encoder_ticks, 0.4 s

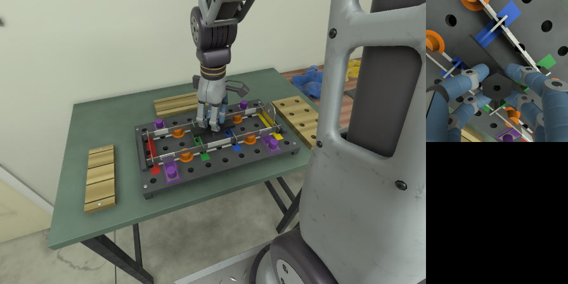R joints -1 14 124 0 42 -138, 716 10 70, 0 0 -100, -75 66 0, 17, tips 19 -17 146, 18 17 146, -18 16 146, -18 -15 146. Torso joints 373. Camera 300 163 461, 64 -23 -73, -34 -94 0
2033,2204,3461,2049,2529,482,17,19,-17,146,18,17,146,-18,16,146,-18,-15,146,373

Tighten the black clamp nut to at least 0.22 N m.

2035,2201,3463,2054,2527,1081,2,18,-8,143,18,6,142,-18,5,142,-18,-4,142,373
